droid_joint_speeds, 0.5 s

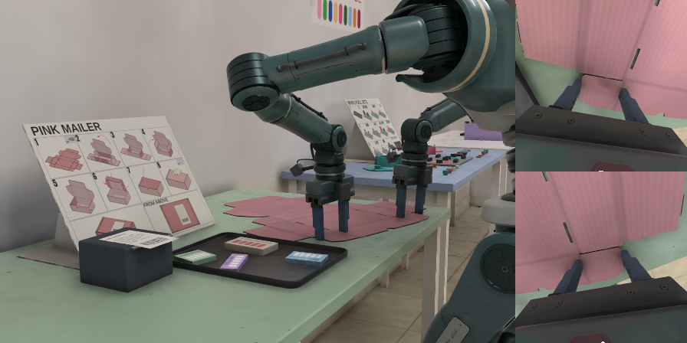R joints 73 47 -109 118 63 -66 79, 343 -163 15, 2 5 -100, 0 -100 -5, 71. L joints 74 43 -110 117 64 -64 80, 341 143 15, 1 -7 -100, -1 -100 7, 68. Torso joints 416. Base. Camera -504 1108 326, 74 -66 -14, -66 -75 -1

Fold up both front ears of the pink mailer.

[0.10, -0.07, -0.03, 0.05, 0.04, -0.13, 0.09, 0.40, 0.07, -0.06, 0.02, 0.05, 0.04, -0.15, 0.08, 0.40, 0.001, -0.001, 0.000, 0.001]
